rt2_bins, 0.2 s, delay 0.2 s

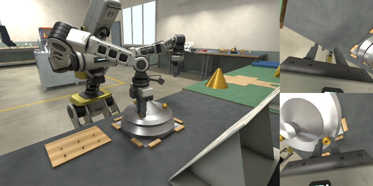R 516 -103 927, 0 0 -100, 94 -33 0, 25. L 420 340 1002, 0 0 -100, 21 -98 0, 52. Base. Camera 911 -529 1224, -65 69 -34, 73 68 -1

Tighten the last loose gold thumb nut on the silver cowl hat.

0 128 128 128 128 128 128 254 128 128 128 128 128 128 135 128 128 128
